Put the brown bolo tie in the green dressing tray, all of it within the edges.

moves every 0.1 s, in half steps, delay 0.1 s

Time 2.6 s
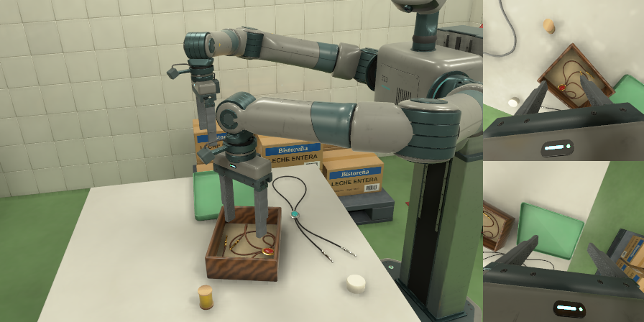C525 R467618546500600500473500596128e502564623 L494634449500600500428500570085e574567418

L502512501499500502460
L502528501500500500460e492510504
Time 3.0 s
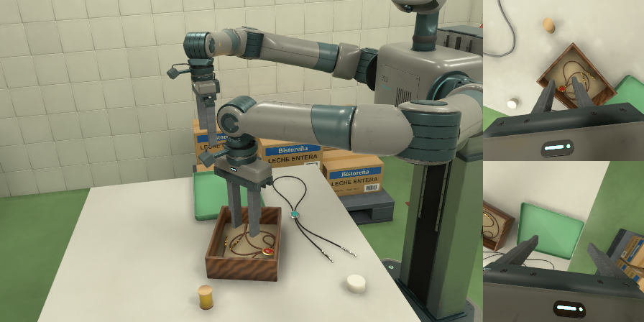C525 R467618546500600500473500596128e502564623 L494637448500600500428500570029e574568417

L501586498
L501588498
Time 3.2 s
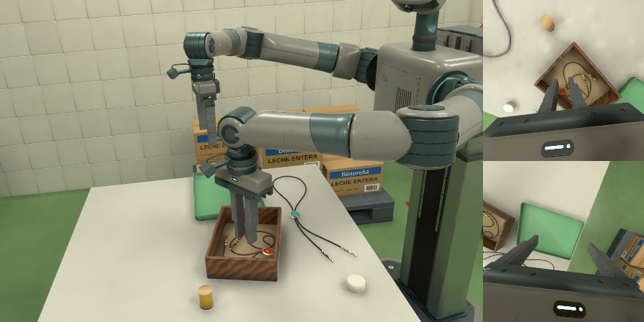C525 R467618546500600500473500596128e502564623 L494646448500600500428500570026e573572417

L501572498
L503552500
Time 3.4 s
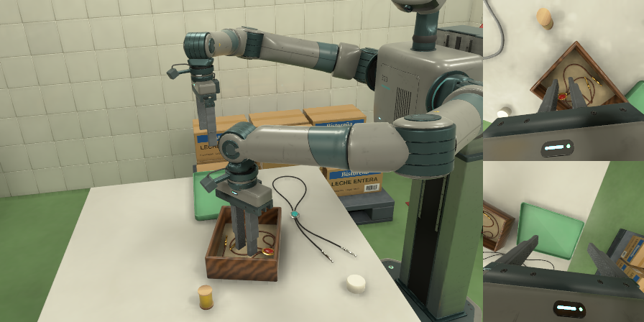C525 R467618546500600500473500596128e502564623 L494653448500600500428500570026e573576417

L502528501
hold
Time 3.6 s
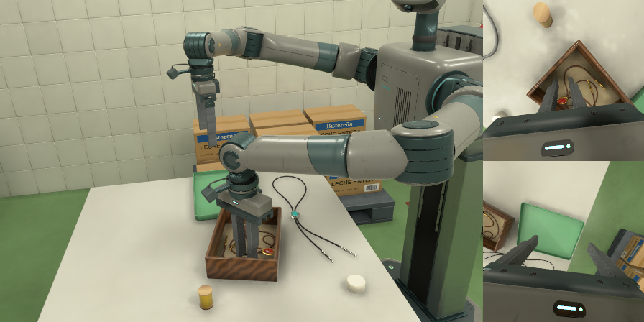C525 R467618546500600500473500596128e502564623 L494656448500600500428500570026e573577416

hold
hold
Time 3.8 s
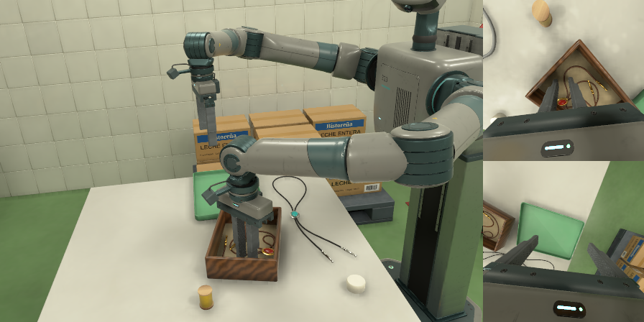C525 R467618546500600500473500596128e502564623 L494657448500600500428500570026e573578416

L502500501
L502504501
L502508501
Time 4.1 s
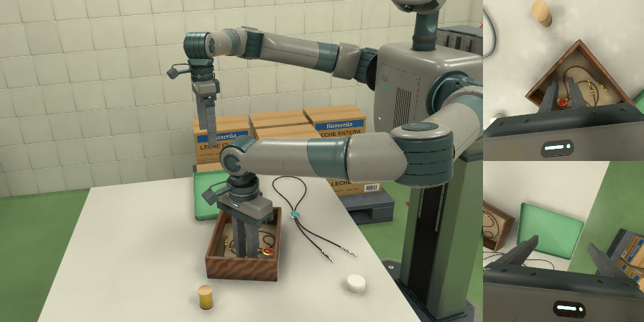C525 R467618546500600500473500596128e502564623 L494657448500600500428500570026e573578416

L502510501
L503512503
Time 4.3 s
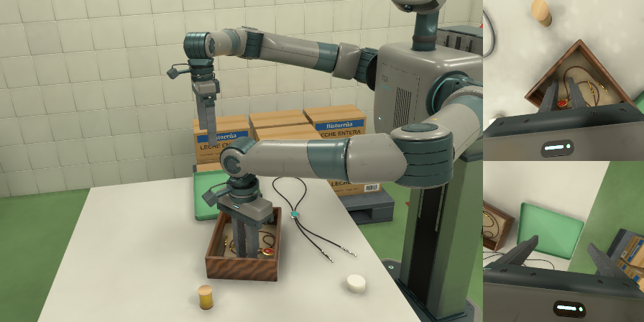C525 R467618546500600500473500596128e502564623 L493659448500600500428500570026e572579416

L503512503
L503512503
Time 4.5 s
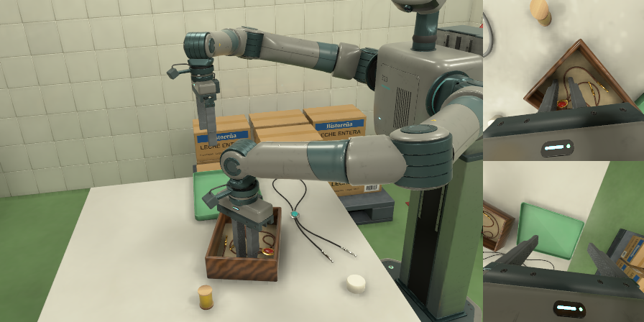C525 R467618546500600500473500596128e502564623 L494660448500600500428500570026e572579416

L502498501
hold
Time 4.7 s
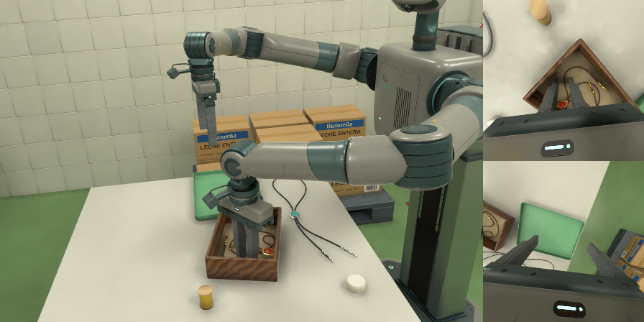C525 R467618546500600500473500596128e502564623 L494660448500600500428500570026e572579416

hold
hold
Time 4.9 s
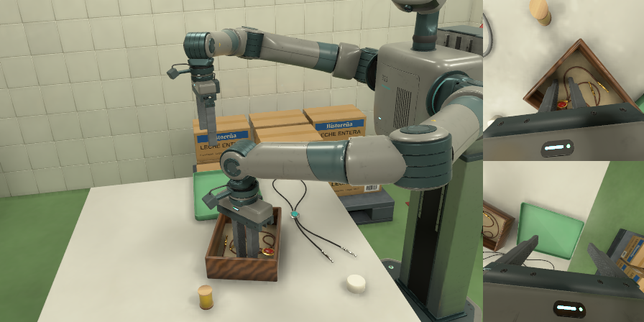C525 R467618546500600500473500596128e502564623 L494660448500600500428500570026e572579416

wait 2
L502498501500500500474
hold
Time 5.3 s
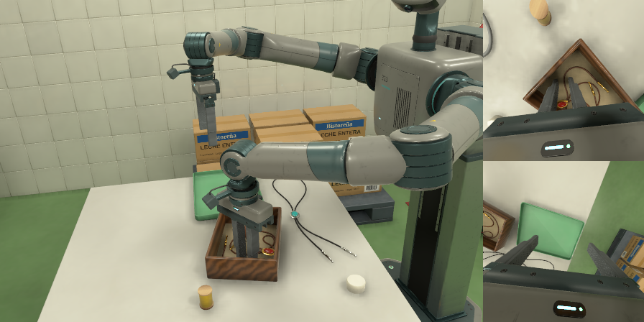C525 R467618546500600500473500596128e502564623 L494660448500600500428500570026e572579416

hold
hold
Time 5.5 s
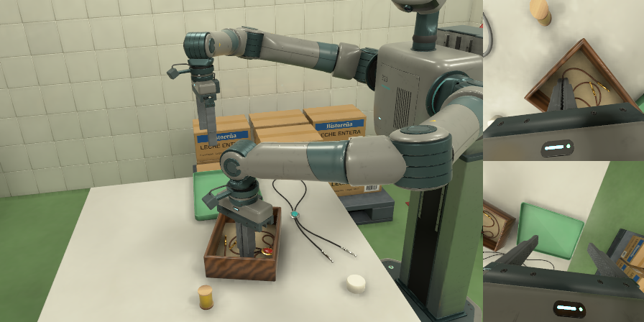C525 R467618546500600500473500596128e502564623 L494660448500600500428500570003e572579416

hold
hold
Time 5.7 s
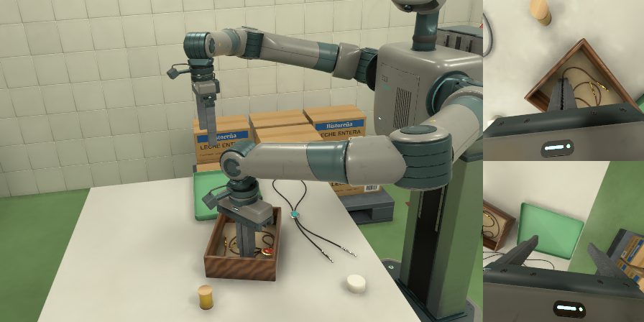C525 R467618546500600500473500596128e502564623 L494660448500600500428500570003e572579416

R501498511 L502486501
R502498520 L503470503
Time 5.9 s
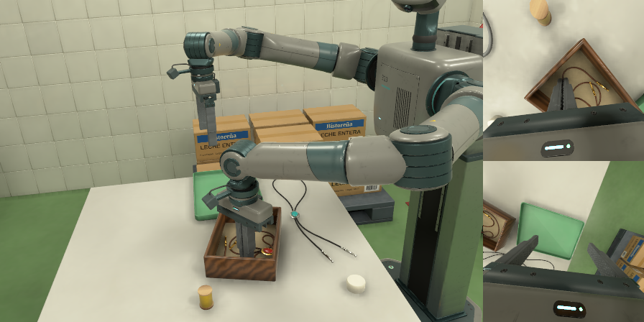C525 R467618546500600500473500596128e502564623 L494660448500600500428500570003e572579416

R500498531 L502444504
R500498537 L501426508
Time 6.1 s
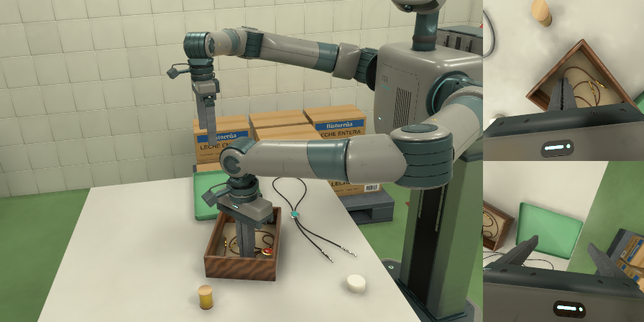C525 R467618547500600500473500596128e502564624 L494657448500600500428500570003e572579416

R499498541 L502410513498498499500
R498498543 L502402520
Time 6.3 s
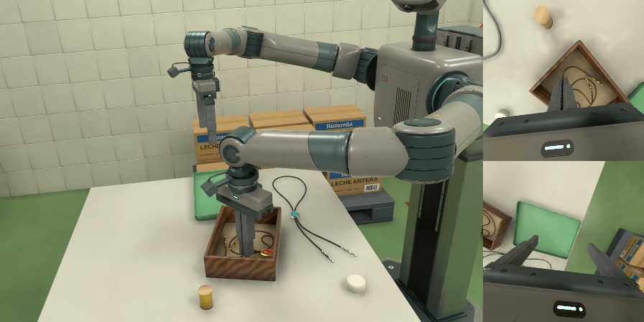C525 R467618550500600500473500596128e502564626 L493650448500600500428500570003e573576416

R497498547 L501392527498498499500
R498498548 L502382535500498500500e486440525
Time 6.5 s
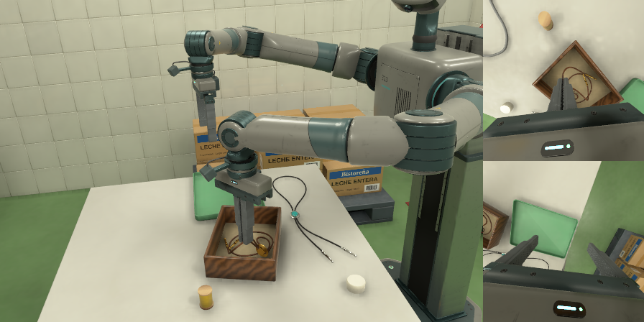C525 R466618555500600500473500596128e503564631 L493640451500600500428500569003e572570418

R499498551 L500374540500496500500
R500498550 L502372541500496500500
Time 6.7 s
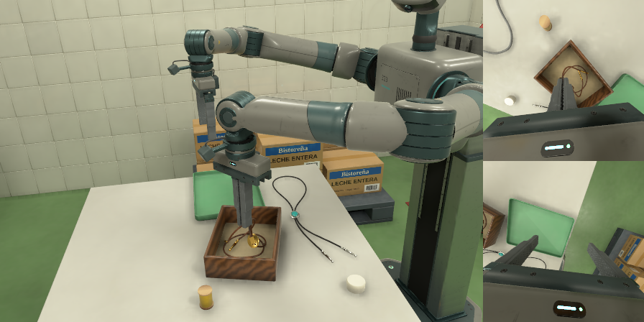C525 R466618558500600500473500596128e503565633 L493632453500600500427500569003e572568419

R498498548 L502372544500496500500
R497498547 L502372544500496500500
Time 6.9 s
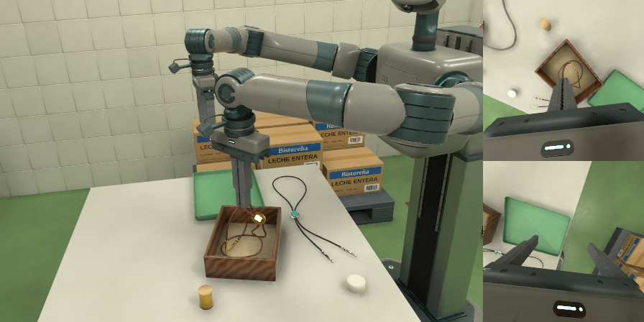C525 R466618562500600500473500596128e503565637 L493621456500600500426500568003e571562421

R498498543 L502372544
R499498541 L501372543500496500500e483434548
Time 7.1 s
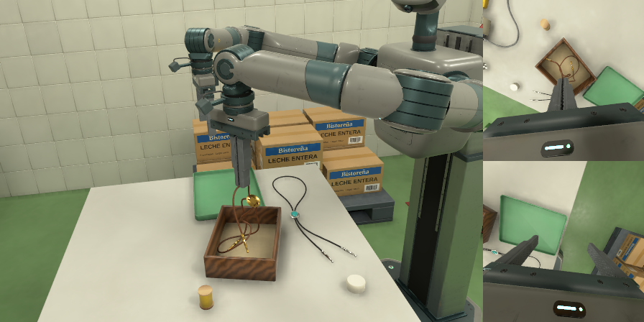C525 R465618566500600500473500596128e504565640 L493610460500600500426500567003e571556424

R500498534 L501374545500496500500e480432554
R501498530 L500378552500496500500
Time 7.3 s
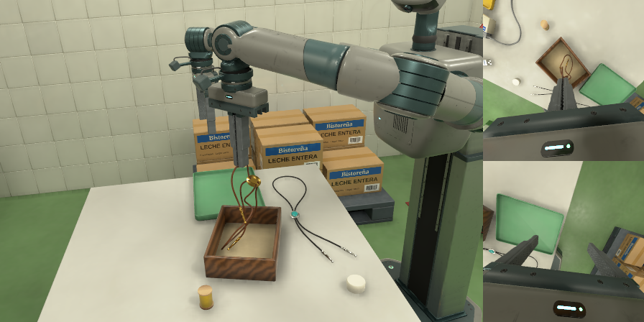C525 R465618570500600500473500596128e505566644 L493597465500600500425500566003e569548429

R502498520 L494392569500496500500e475432573
L489412585500494500500e471432583
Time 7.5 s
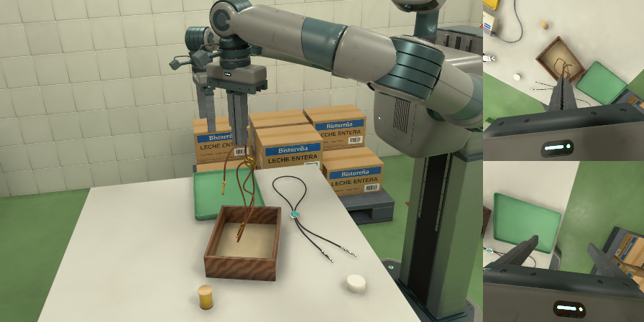C525 R465618572500600500473500596128e505566645 L493589468500600500424500565003e568545432

L482440602498494499500e465446591
L477466611500494500500e458466587
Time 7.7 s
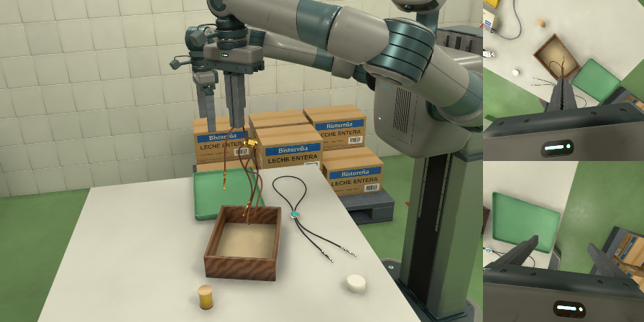C525 R465618573500600500473500596128e506566646 L492582476500600500423500564003e566539438

L476490616500494500500
L473504616499494502500
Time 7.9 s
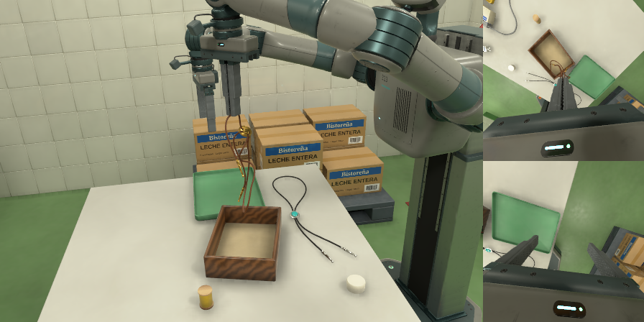C525 R465618573500600500473500596128e506566646 L489579488501600499422501562003e561534449

L474510617500494503500
L471510617502494501500
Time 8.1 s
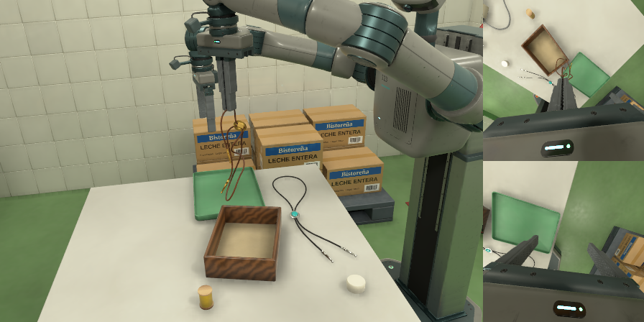C525 R465618573500600500473500596128e506566646 L486580498500600499420501561003e557534456

R503498500 L473510619502494501500
L473510616502494501500
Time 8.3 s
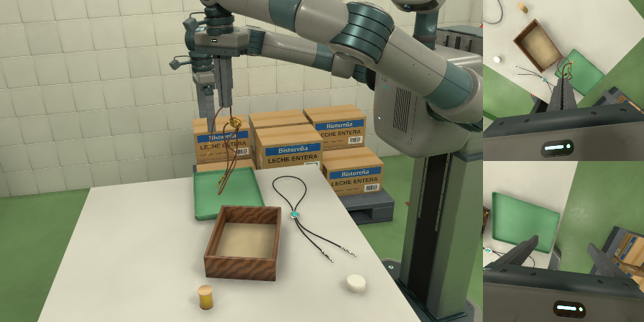C525 R465618573500600500473500596128e506566646 L484581505500600499420501559003e555534460

L476510608
L478508597502496501500
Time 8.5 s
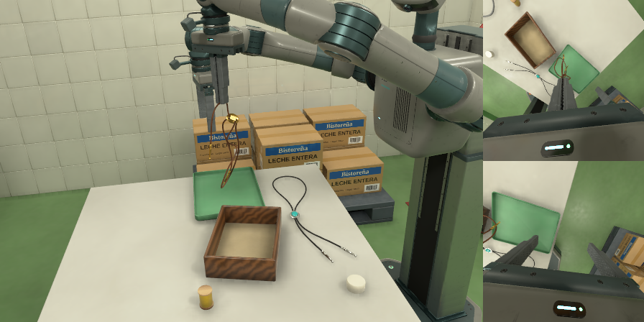C525 R465618573500600500473500596128e506566646 L481582518500600499418501558003e550535472

L484506575500496500500
L489504553e485506561
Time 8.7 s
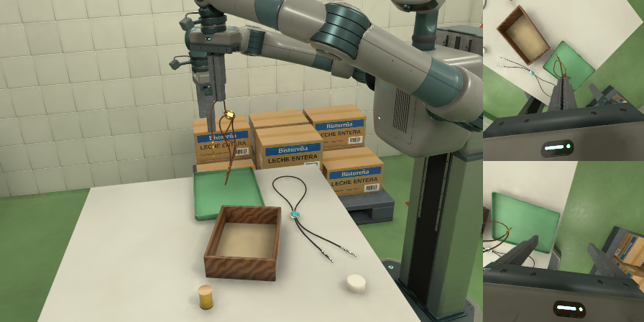C525 R465618573500600500473500596128e506566646 L479583524501600500418501557003e549535476

L494502529
L500500513
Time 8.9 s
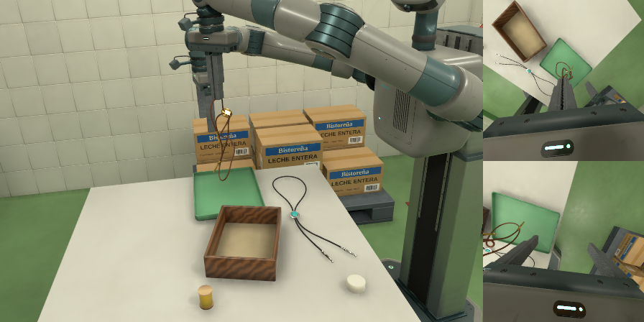C525 R465618573500600500473500596128e506566646 L478584529501600499417501556003e547536481

L502498504502500501500
hold
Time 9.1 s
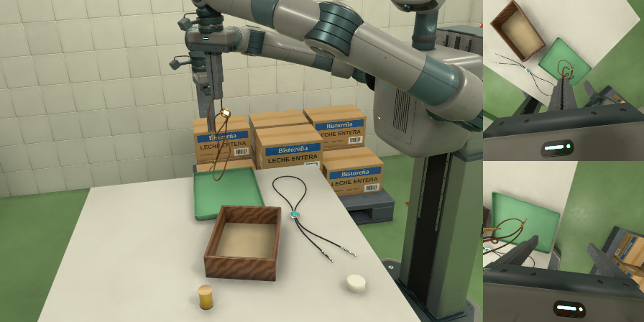C525 R465618573500600500473500596128e506566646 L478584530501600499417501556003e547535483

L504498498
hold
